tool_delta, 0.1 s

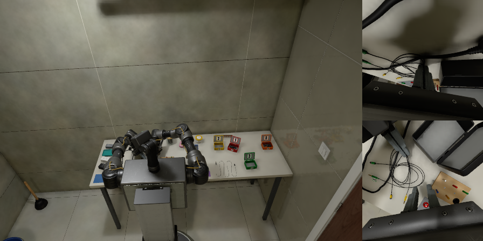R -276 1428 1341, -14 98 14, 71 -1 71, 22. L -383 1497 1399, 51 82 -27, 56 -8 82, 2. Base. Camera 2318, -2 61 79, 100 4 0

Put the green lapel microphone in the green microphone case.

R512495529501492498500 L501499497498486500501 B500500500
